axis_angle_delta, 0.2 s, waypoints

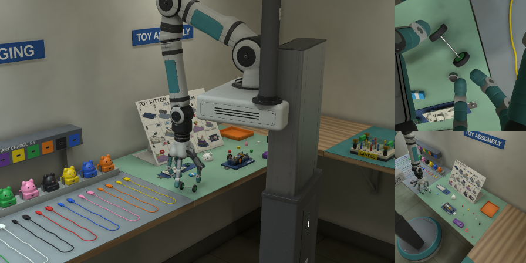R 350 -18 57, 0 0 -100, 100 3 0, 59, tips 0 -68 147, 110 -36 132, 13 18 147, -13 18 147, -108 -35 133. Base. Camera -549 1533 811, 45 -84 -30, -88 -47 0

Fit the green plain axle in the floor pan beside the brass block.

position: 0.0 0.0 -1.3; rotation: 0.55 0.40 0.74 0.3; gripper: 5.9; thumb: 0.0 0.0 0.0; index: 0.0 0.0 0.0; middle: 0.0 0.0 0.0; ring: 0.0 0.0 0.0; little: -0.2 -0.1 -0.1
base: 0.0 0.0 0.0
